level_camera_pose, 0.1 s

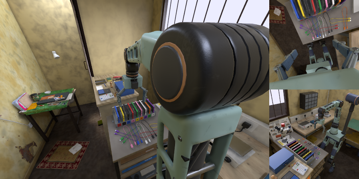R -13 342 444, 0 100 0, 95 0 31, 138. Base. Camera 1535, 0 48 88, 100 0 0
R497585361500600500595500531138 B500500500

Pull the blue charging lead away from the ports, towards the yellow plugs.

B504484514
